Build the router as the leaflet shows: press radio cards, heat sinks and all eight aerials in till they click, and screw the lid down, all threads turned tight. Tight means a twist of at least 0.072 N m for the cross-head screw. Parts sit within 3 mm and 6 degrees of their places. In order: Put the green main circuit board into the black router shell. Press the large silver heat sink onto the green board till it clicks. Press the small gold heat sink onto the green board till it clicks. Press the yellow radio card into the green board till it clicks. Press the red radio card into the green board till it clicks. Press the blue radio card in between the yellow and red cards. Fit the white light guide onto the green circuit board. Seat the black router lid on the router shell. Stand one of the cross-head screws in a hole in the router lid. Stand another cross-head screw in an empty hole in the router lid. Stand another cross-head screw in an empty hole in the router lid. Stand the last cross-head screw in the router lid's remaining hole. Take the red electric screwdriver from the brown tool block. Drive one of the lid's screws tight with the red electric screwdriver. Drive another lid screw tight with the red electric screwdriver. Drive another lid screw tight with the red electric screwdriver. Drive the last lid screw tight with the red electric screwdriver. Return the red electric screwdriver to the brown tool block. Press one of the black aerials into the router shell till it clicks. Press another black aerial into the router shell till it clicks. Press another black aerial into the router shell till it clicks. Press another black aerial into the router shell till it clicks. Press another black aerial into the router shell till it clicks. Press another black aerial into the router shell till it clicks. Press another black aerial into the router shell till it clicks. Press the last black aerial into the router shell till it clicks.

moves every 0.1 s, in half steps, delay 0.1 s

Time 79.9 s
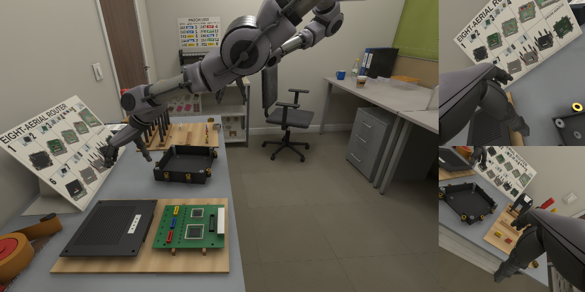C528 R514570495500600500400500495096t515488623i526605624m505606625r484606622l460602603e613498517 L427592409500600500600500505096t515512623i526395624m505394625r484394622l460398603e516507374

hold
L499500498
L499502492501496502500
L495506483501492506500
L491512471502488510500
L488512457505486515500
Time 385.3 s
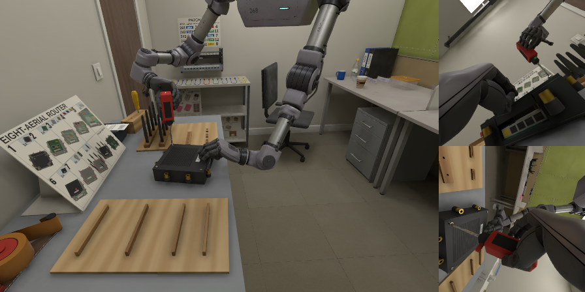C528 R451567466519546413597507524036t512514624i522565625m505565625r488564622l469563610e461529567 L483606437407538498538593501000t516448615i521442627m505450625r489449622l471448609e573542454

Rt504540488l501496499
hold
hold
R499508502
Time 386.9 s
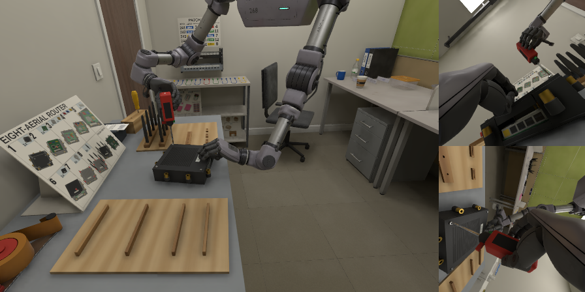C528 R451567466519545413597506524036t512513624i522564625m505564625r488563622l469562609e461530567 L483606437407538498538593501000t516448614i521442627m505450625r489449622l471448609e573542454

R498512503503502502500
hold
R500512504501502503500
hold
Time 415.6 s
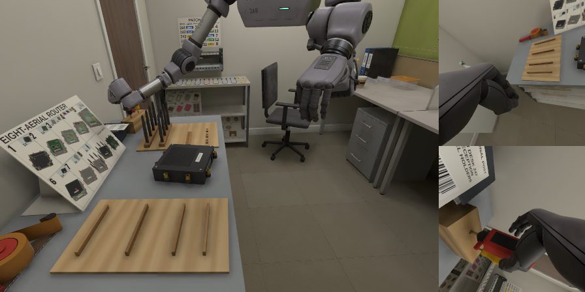C528 R376580539516543589401508513063t515507624i524585626m505585626r486585622l464586609e460534532 L554546380499600499575501566000t514461624i520452625m505451625r489449622l471448609e606546451

R501450503
R501438503
R501434498
R502438497500500500500
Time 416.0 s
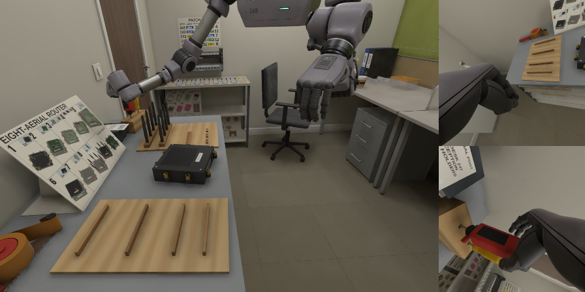C528 R376568540515543589401508513062t515508624i524585626m505585626r486585622l464586609e459534538 L554546380499600499575501566000t514461624i520452625m505451625r489449622l471448609e606546451

R511448481493494501500
R526460457487484502500
R548480435478476502500
R563504423472468501500
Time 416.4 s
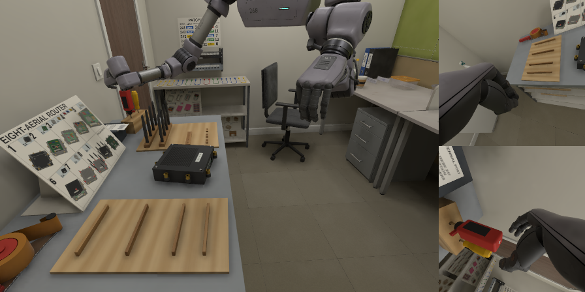C528 R380558533507550586400507503062t515508624i524585626m505585626r486585622l464586609e463536543 L554546380499600499575501566000t514461624i520452625m505451625r489449622l471448609e606546451

R562518434473468499500
R548518456476474498500
R527512476485484498500
R511508492494494499500
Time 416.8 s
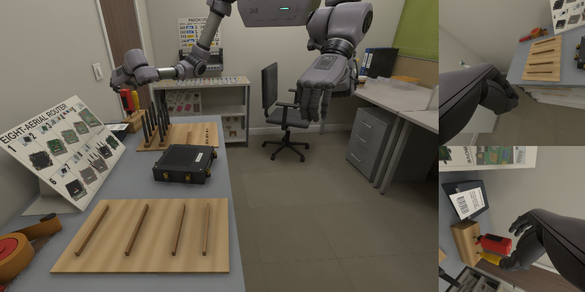C528 R391561520489565575402506480062t515508624i524585626m505585626r486585622l464586609e472541549 L554546380499600499575501566000t514461624i520452625m505451625r489449622l471448609e606546451

R503502499498498499500
Lt501497499
hold
Rt500499500i500501500m500501500
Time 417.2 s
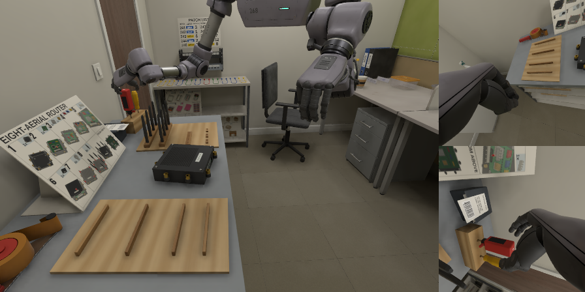C528 R392562519488566574403506478062t515508624i524585626m505585626r486585622l464586609e473541549 L554546380499600499575501566000t514462624i520452625m505451625r489449622l471448609e606546451

Rt500494501i501507501m500504500r501493499l501497500
Rt500487500i501514500m500511500r502475488l504480499
Rt500483499i501514500m500517500r503458466l509457484
Rt500486498i501512498m500517500r502464451l509455460
Ri501507498r501481461l505474456
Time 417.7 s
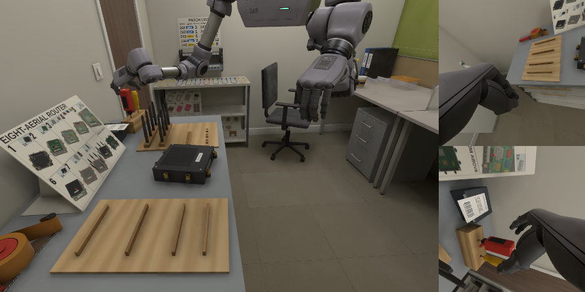C528 R392562519488566574403506479092t515493624i525601626m505599626r489550599l471553602e473541549 L554546380499600499575501566000t514462624i520452625m505451625r489449622l471448609e606546451

hold
Rr500499493l500501489
Rr500500495l500500495
Rl500500496
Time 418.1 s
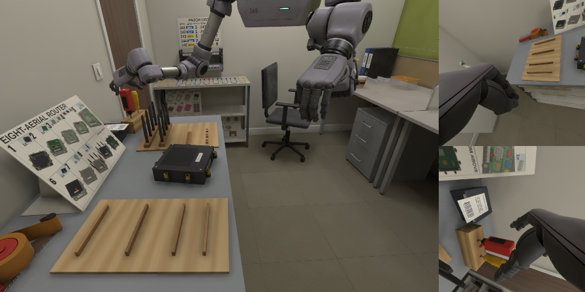C528 R392562519488566574403506479096t515488623i525601626m505606626r489539569l473537563e473541549 L554546380499600499575501566000t514462624i520452625m505451625r489449622l471448609e606546451

hold
hold
hold
B499498503
B496493513
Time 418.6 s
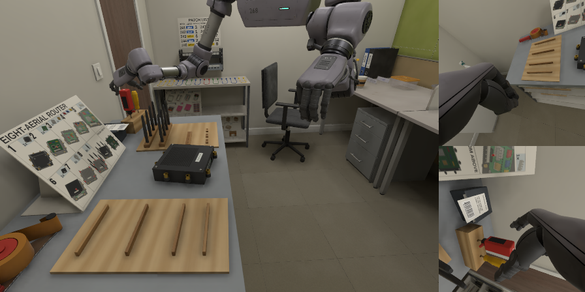C528 R392562519488567574403506478096t515488623i525601626m505606626r489540566l473537560e472541549 L554546380499600499575501566000t514462624i520452625m505451625r489449622l471448609e606546451

B492486527
R499500502 B487479540
B484472552
B482467560
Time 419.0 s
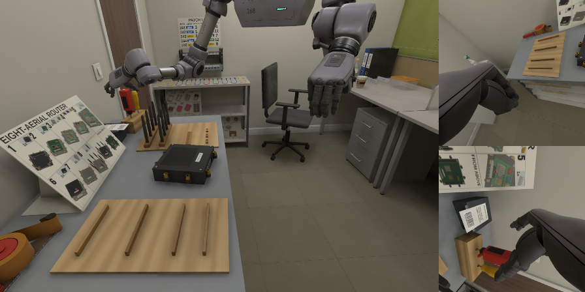C528 R388562508479566572406506467096t515488623i526601626m505606626r489540566l473537560e465541548 L566546389499600499567501575000t514462624i520452625m505451625r489449622l471448609e609546466

B480463567
B479462571
B479461573
B479462571
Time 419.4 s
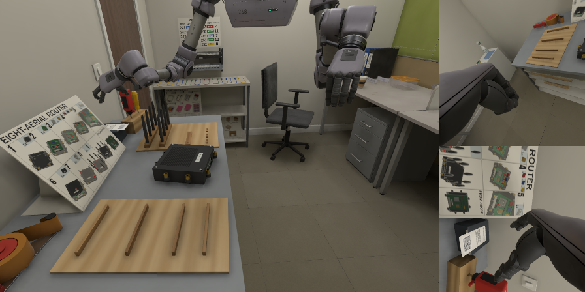C528 R384562488464566566415506448096t515488623i525601626m505606626r489540566l473537560e451541543 L583546410499600499549501587000t514462624i520452625m505451625r489449622l471448609e609546494

B481464567
B483468559
B485473550
B488480538
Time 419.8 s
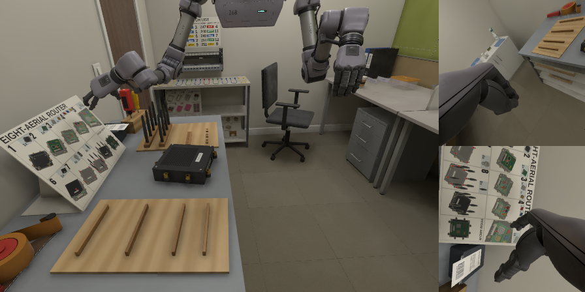C528 R384562470453566558426506433096t515488623i526601626m505606626r489540566l473537560e440541536 L594546430499600499532501595000t514462624i520452625m505451625r489449622l471448609e604546517

B492487526
B497494512
hold
hold
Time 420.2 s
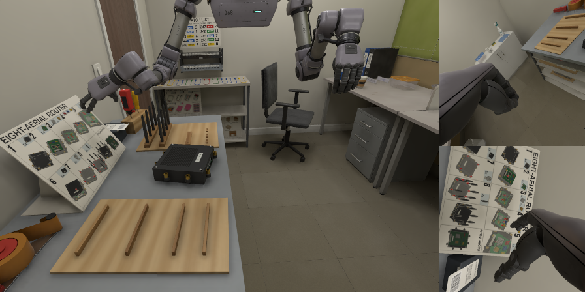C528 R385562465450566556429506429096t515488623i526601626m505606626r489540566l473537560e437541534 L597546435500600499528501596000t514462624i520452625m505451625r489449622l471448609e602546523

hold
hold
Li500498500
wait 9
Lt501496499
Rt500503501i500501500m500496500
R506502503499502498500
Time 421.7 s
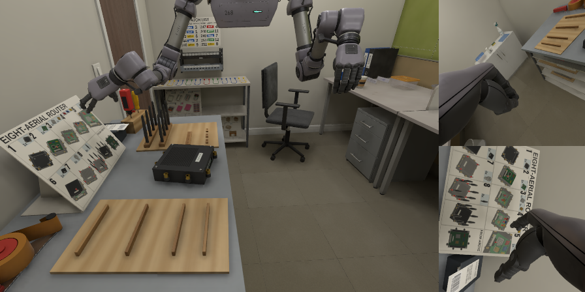C528 R385562465450566556429506429096t515489623i526602626m505606626r489540566l473537560e437541534 L597546435500600499528501596000t514462624i520452625m505451625r489449622l471448609e602546523

R513502507496504497500t500505501i500502499m500500499
R520504512493508495500t500504501i500498500m500499500
R526508518491512491500t500504501i500496500m500496500
R533512523485516490500t500505500i499494500
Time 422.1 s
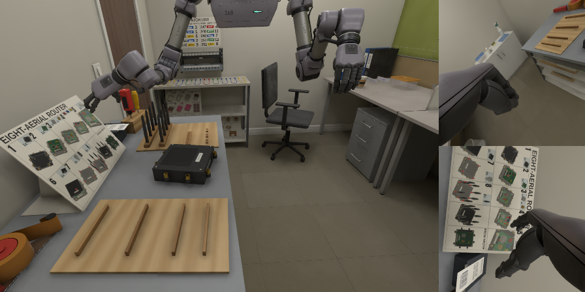C528 R389563468456571555426506433093t515494624i525600626m505603625r489540566l473537560e438542536 L597546435500600499528501596000t514462624i520452625m505451625r489449622l471448609e602546523

R540514528482522487500m500495500
R546516530478526485500t500503500i500496500m500495500
R549518528474528485500t500504500i500495500m500495500
R552518529471530484500t500505500i500495500m500495500
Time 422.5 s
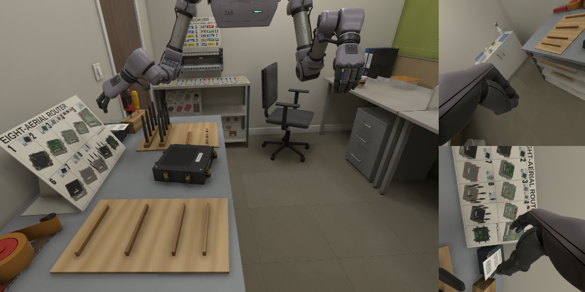C528 R400567474474584548415504447081t515499625i525594625m505596625r489540566l473537560e440543542 L597546435500600499528501596000t514462624i520452625m505451625r489449622l471448609e602546523

R555516530469530485500i500495500m500495500
R556516529468530488500t500504500i500495500m500495500
R556516529469530489500t500505500i500495500m500495500 Li500498500
R556514529470530491500i500495500m500495500
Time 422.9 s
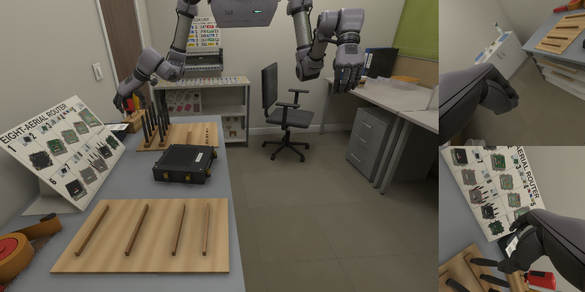C528 R413571479492595530406502467069t515505625i524587625m505590625r489540566l473537560e446545552 L597546435500600499528501596000t514462624i520452625m505451625r489449622l471448609e602546523

R556514531469530494500t500504500i500495500m500495500
R551514531472526495500t500506500i500495500m500493500 Li500497500
R547514532476522497500t500504500i499495500
R540512528481518499500t500507500i500495500m500493500
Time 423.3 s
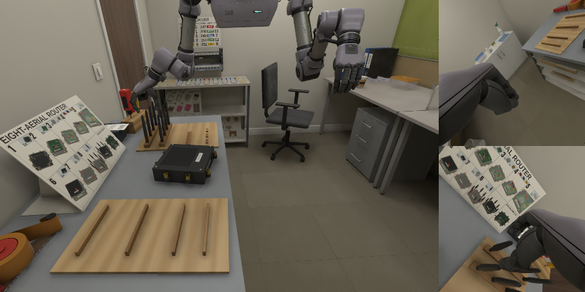C528 R425574485499600509401500487057t515511625i524581625m505583625r489540566l473537560e459547563 L597546435500600499528501596000t514462624i521452625m505451625r489449622l471448609e602546523

R534510525486514499500t500508500i499495500m500494500 Lt500497499
R523506517488510499500t500510500i500495500m500492500 Li500498500
R516506512493506499500t500509500i500495500
R510504506t500503500i500495500m500495500
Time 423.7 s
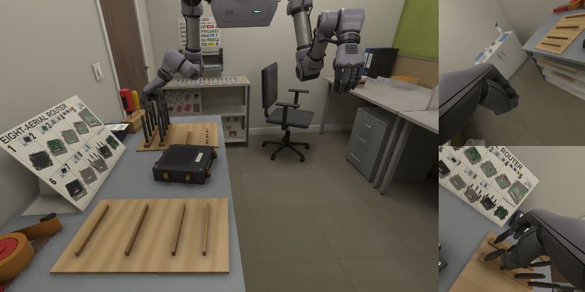C528 R430576489500600500400500495040t515520625i523575625m505574625r489540566l473537560e468546569 L597546435500600499528501596000t514462624i521452625m505451625r489449622l471448609e602546523

Rt500503500i500495500m500496500
Rt500505499m500496499
Rt500499500i500499500m500499500
Rt500501500i500499500m500499500
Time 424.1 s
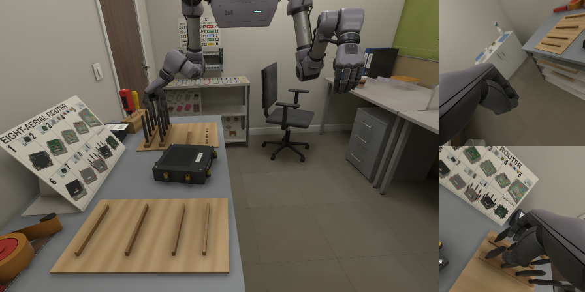C528 R431576489500600500400500495031t515524624i523571625m505570625r489540566l473537560e469546569 L597546435500600499528501596000t514462624i520452625m505451625r489449622l471448609e602546523

R500512500
R501528497t500501500
R502548499t500501500i500499500 Lt501496499
R500560500t500506499i500497499m500497499r500500499l500500499
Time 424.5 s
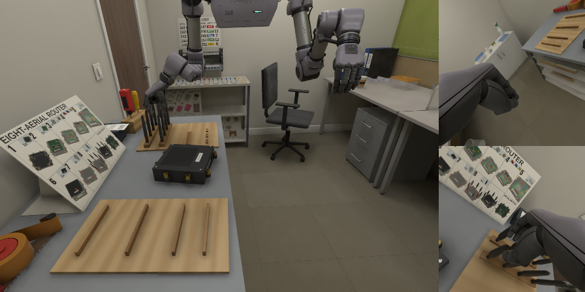C528 R431582489500600500400500495031t515524624i523570625m505570625r489540566l473537560e470546570 L597546435500600499528501596000t514462624i520452625m505451625r489449622l471448609e602546523

R500566500t500502500i500498500m500498500r500501500l500501500
R500564500t500504500i500498500m500498500
R500552500t501512497i500494499m500494498r500500499l500500499
R500538500t500501500i500499500m500499500r500500501l500499500
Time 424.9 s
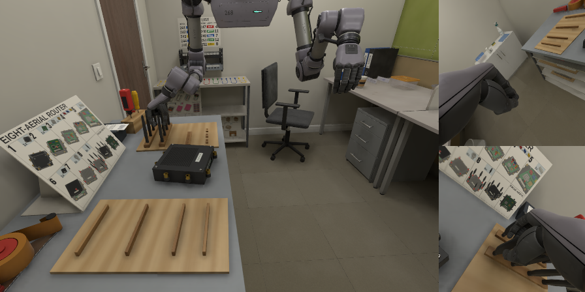C528 R431596489500600500400500495022t515530624i522566625m505566625r489540566l473538559e470546571 L597546435500600499528501596000t514461624i521452625m505451625r489449622l471448609e602546523

R500520500t500501500i500497500m500496500
R500508500t499499502i500498501r500500501l500500501
Rm500496501
Rt500503500i500496500m500496500
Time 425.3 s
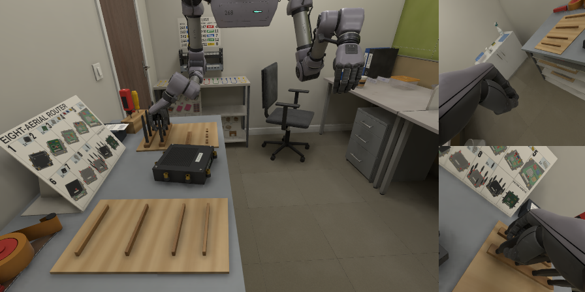C528 R431599489500600500400500495016t515532625i522563625m505562625r489540566l473537560e471546571 L597546435500600499528501596000t514461624i521452625m505451625r489449622l471448609e602546523

Rt500505500i499495500m500496500
Rt500505500i499495500m500495500
Rt500504500i500495500m500496500
Rt500500499m500501500
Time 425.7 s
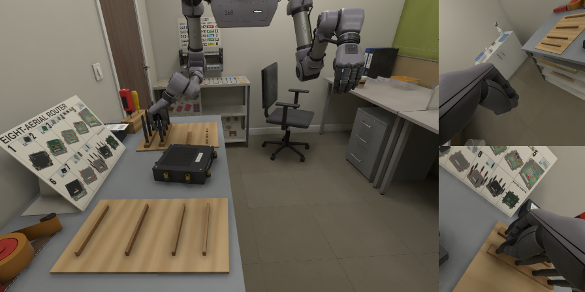C528 R431599489500600500400500495008t515535625i521559626m505558626r489540566l473537560e471546571 L597546435500600499528501596000t514461624i521452625m505451625r489449622l471448609e602546523

Rt501514495i499493497m500495497r500500499l500500499
R500500500t503528488i499488495m500489494r500500497l500500497
Rt505536482i499483492m500483491
Rr500500497
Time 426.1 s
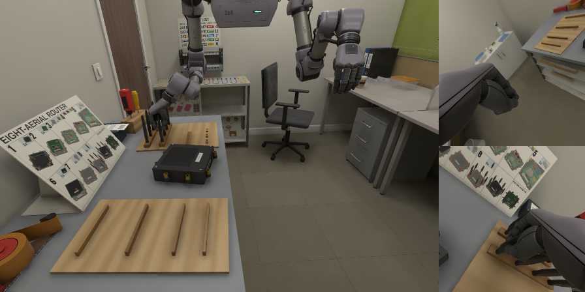C528 R431599489500600500400500495005t514538624i521557625m505558625r489540564l473538557e471546571 L597546435500600499528501596000t514461624i521452625m505451625r489449622l471448609e602546523

R500488500i499482492r500500497l500500498
R500472500l500500498
R500466500r500500497l500500498
R500468500r500500497l500500498
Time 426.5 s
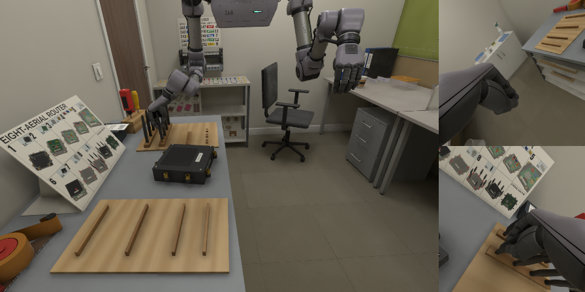C528 R431594489500600500400500495005t514538624i521557625m505558625r489540561l473538555e470546571 L597546435500600499528501596000t514461624i521452625m505451625r489449622l471448609e602546523

R500480500
Rt506533483r500501497l500501498
hold
hold
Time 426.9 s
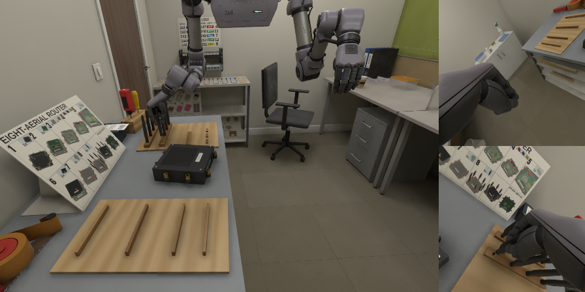C528 R431591489500600500400500495005t515538624i521557625m505558625r488541557l473538553e470546571 L597546435500600499528501596000t514461624i521452625m505451625r489449622l471448609e602546523

R512494484500484500500r500501499l500501498
R522490470500464500500
R530486459498442501500
R532482453498424501500
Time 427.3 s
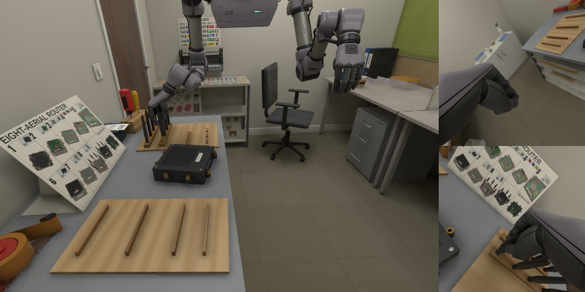C528 R435589483500600500405500469005t515538624i521557625m505558625r488542556l472539551e473546572 L597546435500600499528501596000t514461624i521452625m505451625r489449622l471448609e602546523

R535478447498414501500
R540476440498410501500
R547474431498410501500
R553470421497408499500
